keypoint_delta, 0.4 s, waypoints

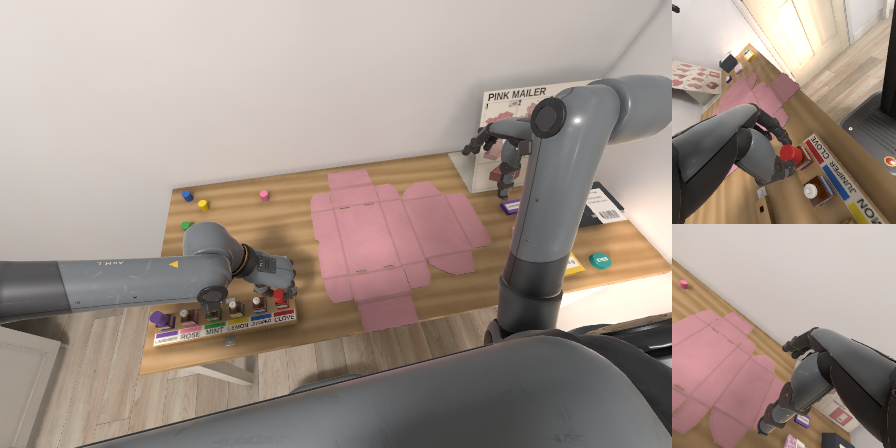R 291 391 387, 0 100 0, -21 0 98, 96, tips 17 -13 122, 29 106 123, 6 107 125, -18 107 121. L -131 621 226, -10 100 0, -99 -9 -12, 9, tips 15 -29 123, 25 -64 125, 6 -45 64, -13 -42 57. Base. Camera 711, 0 83 55, 100 0 0

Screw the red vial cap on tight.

R500500500500500500500500500 L502499490516501533491500501t504482494i499519493m500500500r500501500 B500500500
